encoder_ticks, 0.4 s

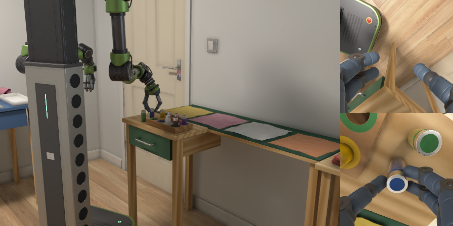R joints -17 -2 92 -39 -93 -86, 444 -180 846, 0 1 -100, -22 98 1, 21, tips 0 -20 146, 12 18 147, -12 18 147. L joints -12 -25 129 -21 -70 -147, 360 201 953, 0 0 -100, 94 34 0, 45, tips 0 32 146, 12 -30 147, -12 -30 147. Torso joints 744. Base. Camera -1338 -1252 1337, 86 46 -24, 47 -88 0
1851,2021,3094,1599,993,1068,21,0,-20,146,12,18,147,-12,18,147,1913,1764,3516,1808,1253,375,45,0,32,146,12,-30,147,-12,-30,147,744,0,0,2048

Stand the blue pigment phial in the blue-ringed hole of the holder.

1851,2021,3094,1599,993,1068,3,0,-7,141,12,6,143,-12,7,143,1913,1764,3516,1808,1253,375,46,0,32,146,12,-31,147,-12,-31,147,744,0,0,2048
